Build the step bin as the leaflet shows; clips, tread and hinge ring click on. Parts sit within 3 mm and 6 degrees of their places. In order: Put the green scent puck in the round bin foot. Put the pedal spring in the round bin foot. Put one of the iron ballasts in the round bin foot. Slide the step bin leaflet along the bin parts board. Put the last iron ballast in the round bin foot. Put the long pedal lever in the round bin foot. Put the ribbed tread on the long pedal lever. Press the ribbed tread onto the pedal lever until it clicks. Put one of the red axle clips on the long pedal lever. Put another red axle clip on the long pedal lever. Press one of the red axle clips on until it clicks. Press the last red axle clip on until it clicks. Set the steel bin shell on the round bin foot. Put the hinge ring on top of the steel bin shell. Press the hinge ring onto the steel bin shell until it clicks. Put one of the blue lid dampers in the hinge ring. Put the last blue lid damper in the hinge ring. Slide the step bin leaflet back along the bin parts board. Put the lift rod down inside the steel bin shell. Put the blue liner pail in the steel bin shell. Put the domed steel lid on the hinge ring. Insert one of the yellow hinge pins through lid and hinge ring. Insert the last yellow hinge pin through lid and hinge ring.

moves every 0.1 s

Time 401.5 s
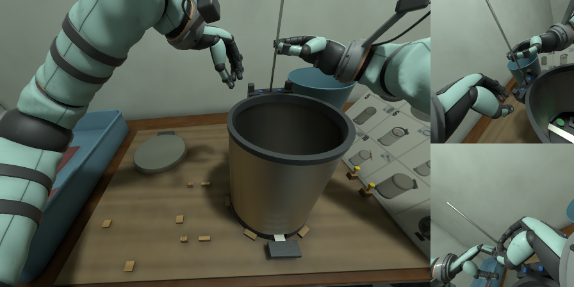C541 R525518334400491499498504600000t514532590i516544592m506538552e607548254 L506530332534594500454516413015t513474605i520446605m505446605e420535302

R499507498501500490500
R499506498501500490500e499491500
R500507499501500490500e499490500
R500506499501499490500
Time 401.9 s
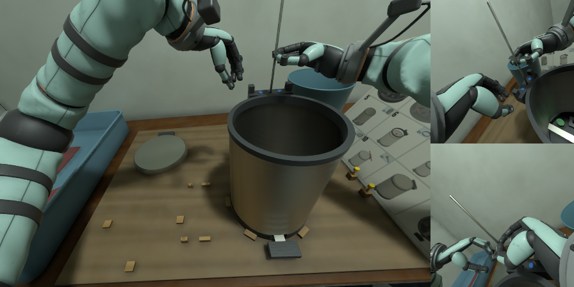C541 R525522334400506499499503600000t514532590i516544592m506538552e608544253 L506530332534594500454517413015t513474605i520446605m505446605e420535303

R500507499500499490500
R500507499501500490500
R500507498501500489500
R500507498501500489500t501504499
